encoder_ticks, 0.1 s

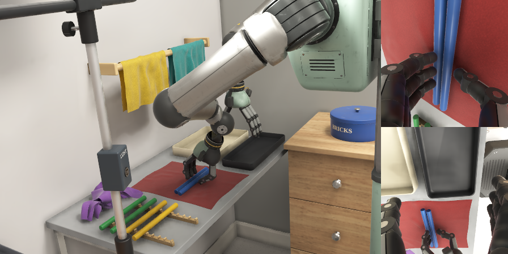R joints 98 39 -123 112 -61 -4 -20, 463 -205 896, 1 0 -100, -100 0 -1, 126, tips 0 -75 145, 23 74 147, 0 74 147, -23 74 147. L joints 57 18 -94 93 -58 -61 150, 517 14 790, 50 1 -86, -86 -1 -50, 24, tips 0 23 145, 23 -19 147, 0 -19 147, -23 -19 147. Torso joints 804. Base. Camera -245 1092 1393, 55 -78 -31, -83 -55 -9
3167,2488,647,3319,1351,1999,1820,126,0,-75,145,23,74,147,0,74,147,-23,74,147,2691,2248,974,3101,1386,1359,3749,24,0,23,145,23,-19,147,0,-19,147,-23,-19,147,804,0,0,2048

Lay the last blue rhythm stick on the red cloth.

3167,2489,648,3320,1350,1999,1820,126,0,-75,145,23,74,147,0,74,147,-23,74,147,2680,2256,1014,3126,1330,1342,3772,24,0,22,145,23,-19,147,0,-19,147,-23,-19,147,804,0,0,2048
